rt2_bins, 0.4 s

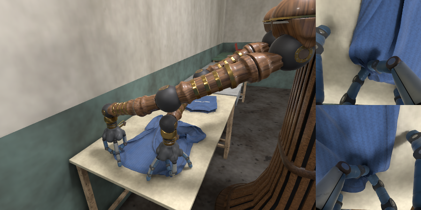R 502 359 819, 0 0 -100, -70 71 0, 0, tips 0 -10 175, 116 0 177, 0 9 173, -116 0 177. L 864 333 818, 0 0 -100, -71 -71 0, 0, tips 0 10 174, 116 0 177, 0 -9 174, -116 0 177. Base. Camera 219 1002 1492, 42 -82 -39, -90 -43 -6

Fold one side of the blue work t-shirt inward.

0 126 121 147 128 128 122 254 128 128 128 128 128 128 128 128 128 128 128 128 125 125 148 128 128 133 255 128 128 128 128 128 128 128 128 128 128 128 128 128 128 128
